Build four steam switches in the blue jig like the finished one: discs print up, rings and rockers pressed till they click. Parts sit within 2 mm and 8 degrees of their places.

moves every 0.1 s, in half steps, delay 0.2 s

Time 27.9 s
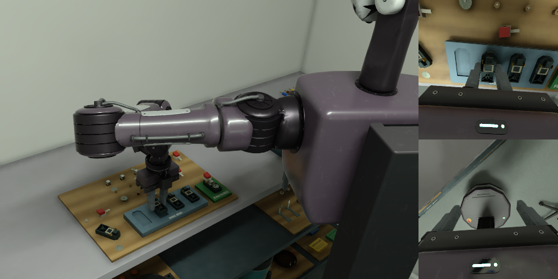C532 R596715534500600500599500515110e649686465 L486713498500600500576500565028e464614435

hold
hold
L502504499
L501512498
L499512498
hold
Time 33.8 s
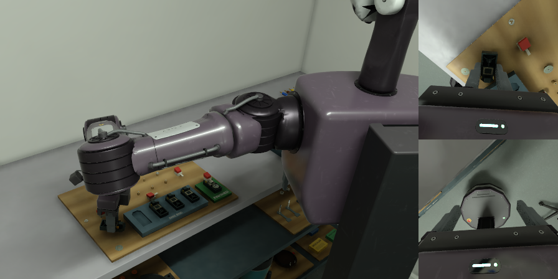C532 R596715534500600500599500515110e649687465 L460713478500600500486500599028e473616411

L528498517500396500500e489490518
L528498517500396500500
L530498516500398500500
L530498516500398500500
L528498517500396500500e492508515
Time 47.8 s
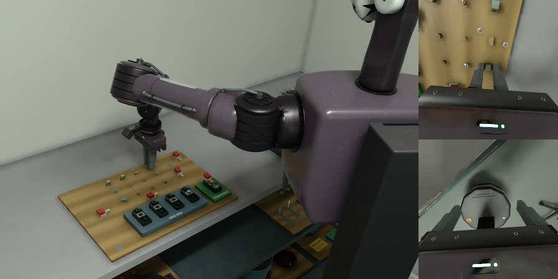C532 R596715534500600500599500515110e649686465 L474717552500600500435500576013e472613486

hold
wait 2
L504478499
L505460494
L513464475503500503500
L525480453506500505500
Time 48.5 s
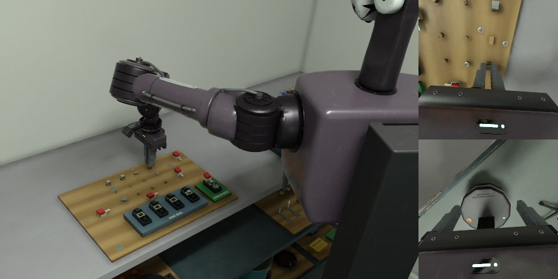C532 R596715534500600500599500515110e649686465 L475713552500600500435500576009e472612485

L537488424508500506500
Re495500504 L547486402509500510500e469494411
L553484392511500509500e474498408
L557486393511502509500
L555492398509502508500
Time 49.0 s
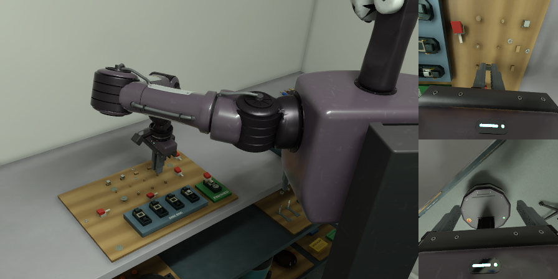C532 R596715534500600500599500515110e649686465 L485709531493599508435489575009e464610463

L549496408509500508500
L539502428506500506500
L529506449503500503500
L515510474
L505510490
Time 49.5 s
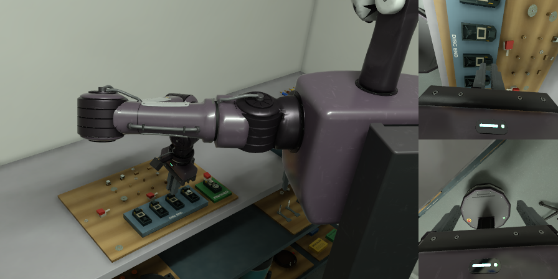C532 R596715534500600500599500515110e649686465 L496709509486598515436479574009e463613445

L501506498
hold
hold
hold
L502502499
L502506499
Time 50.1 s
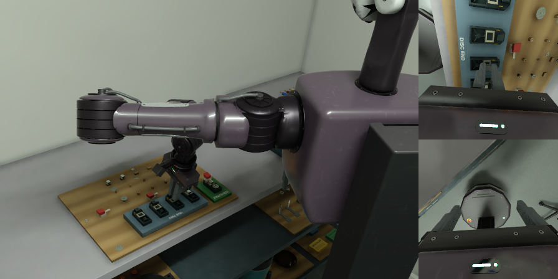C532 R596715534500600500599500515110e649686465 L497710508486598515436480574009e463613445

L501506498
L501504498
L503504497
hold
L503500497
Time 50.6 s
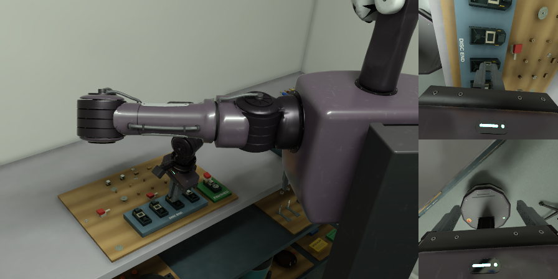C532 R596715534500600500599500515110e649686465 L497712508486598515436480574009e463613445

L503500497
hold
hold
L502500499502500501504
hold
L501498498500500500500
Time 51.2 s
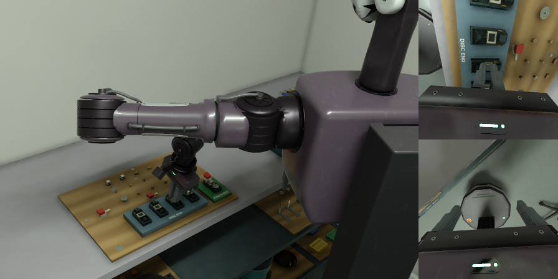C532 R596715534500600500599500515110e649686465 L497712508486598515436480574009e463613445

hold
hold
hold
L503496497
L503486497
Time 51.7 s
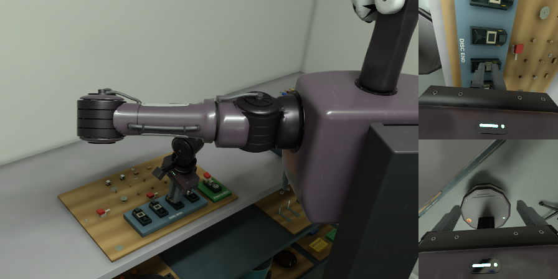C532 R596715534500600500599500515110e649686465 L497713508486598516436479574013e463613445

L502478499
L502484499
hold
hold
hold
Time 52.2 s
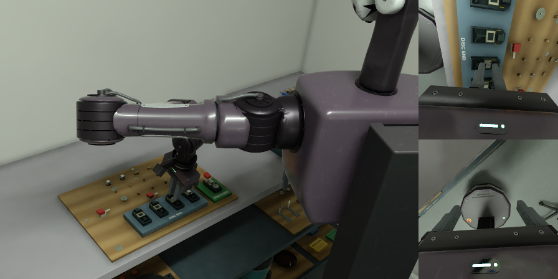C532 R596715534500600500599500515110e649686465 L497710507486598516436479574013e463613444

hold
L502498499
L502498501
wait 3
L481496512498500499504
L457494530494500495500
L431496548492500494500
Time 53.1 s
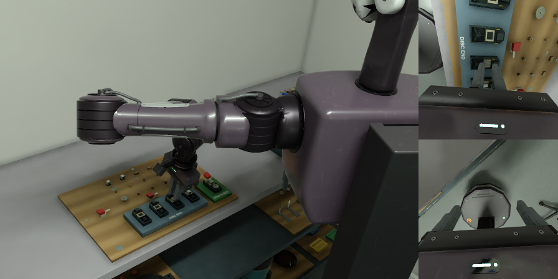C532 R596715534500600500599500515110e649686465 L497710508487598515436480574013e463613445

L412498560491500492500
L403502565491500490500
L405508565489500491500e501490566
L409512563489500493500e507490579
L414514560492500494500e511494583
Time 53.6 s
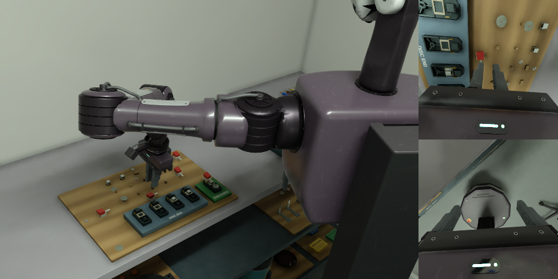C532 R596715534500600500599500515110e649686465 L474710523494600507435491576017e463612454

L436514545494500495500e514502567
L460508527497500497500e512504546
L479504513e507500529
L490500503
hold
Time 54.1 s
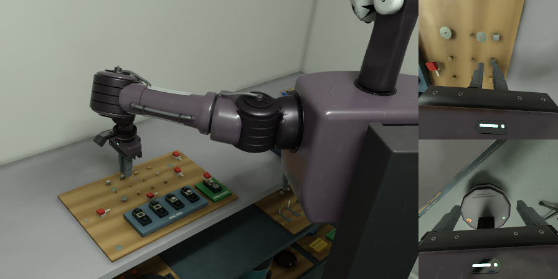C532 R596715534500600500599500515110e649686465 L456714536500600500435500576017e465611469

hold
L502500499
hold
hold
L501508498
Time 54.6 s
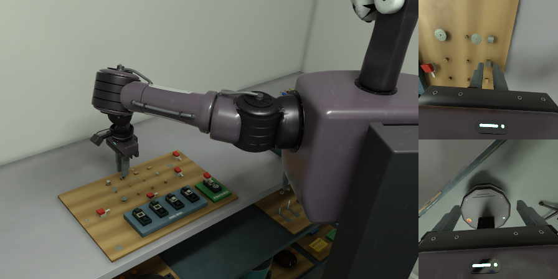C532 R596715534500600500599500515110e649686465 L456714536500600501435500576017e465611470

L501516498498502501500
L501514498
hold
hold
L503498497502500499491
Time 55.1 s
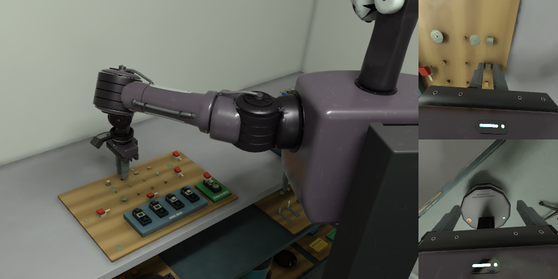C532 R596715534500600500599500515110e649686465 L455717536500600500436500577017e466612472

hold
hold
hold
hold
hold
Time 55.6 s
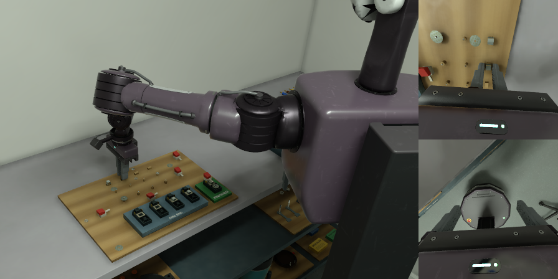C532 R596715534500600500599500515110e649686465 L455717536500600500436500577010e466612471

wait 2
L502478499
L505460494
L517464480503500503500
L533482458504500505500
L553488434506500506500
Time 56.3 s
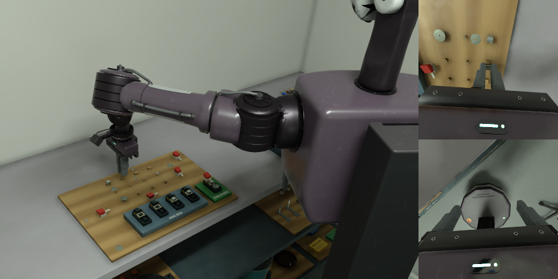C532 R596715534500600500599500515110e649686465 L456712535500600501436499577009e465610467

L567486417511500507500
L573484411511500509500
L576484412511498509500
L575490417511498509500
L568496423511500507500e519516417
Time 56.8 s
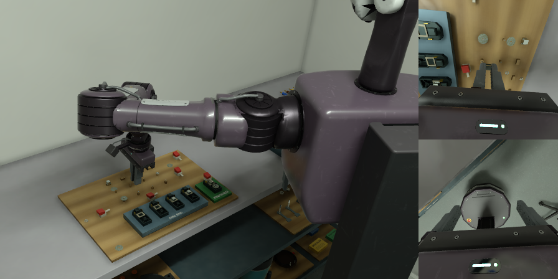C532 R596715534500600500599500515110e649686465 L472709516492599509436488576009e463613440

L552504438507500504500
L537506457505500503500
L520510477
L506510494
L502506499
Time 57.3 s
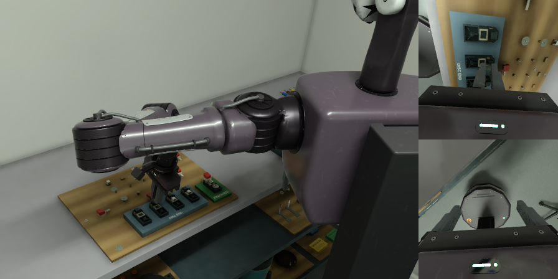C532 R596715534500600500599500515110e649686465 L486709499486598517436479574009e467615425

hold
hold
hold
hold
L501502498
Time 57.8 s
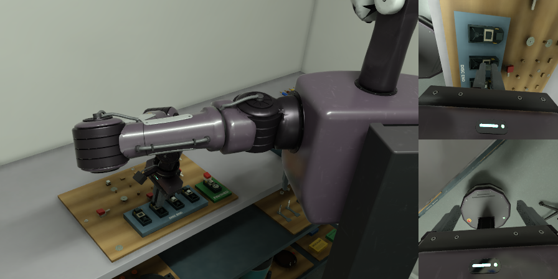C532 R596715534500600500599500515110e649686465 L486710499487598516436479574009e467615425

L501506498
L501506498
L502504499
L502504499
L503504497
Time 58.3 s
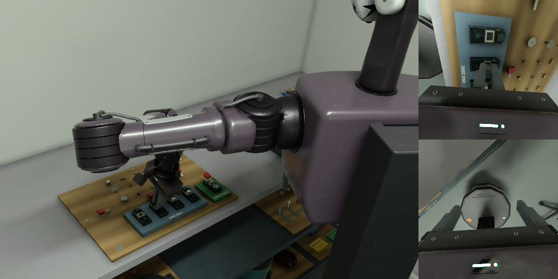C532 R596715534500600500599500515110e649686465 L486712499487598516436479574009e466615425

hold
hold
hold
L504500499500500500504
hold
L501498498
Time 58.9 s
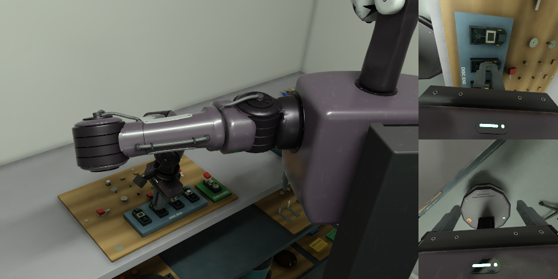C532 R596715534500600500599500515110e649686465 L486713499487598516436479574009e466615426

hold
hold
hold
L502494499
L504482499
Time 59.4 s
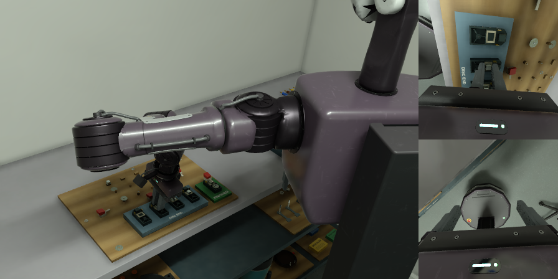C532 R596715534500600500599500515110e649686465 L486713499487598516436479574013e466615426

L502478499
hold
hold
hold
L481496514498500499504
